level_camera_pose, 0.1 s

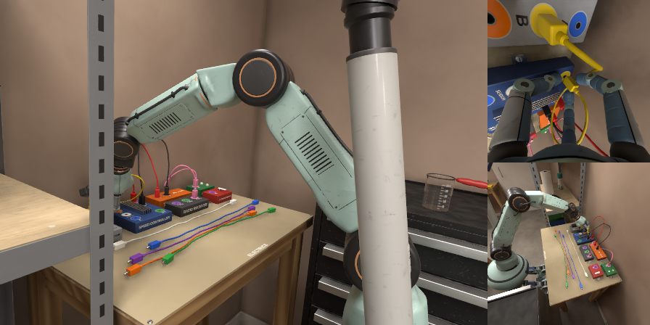R -351 300 866, -35 78 52, -46 -63 63, 27, tips 0 -21 146, 18 11 146, -18 11 147. Base. Camera 356, 1 19 98, 100 -8 0
R412575467465578552454437563027t500500500i500500500m500500500 B500500500

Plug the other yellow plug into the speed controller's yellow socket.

R412574467467582547453443567026t500501500i500500499m500499499
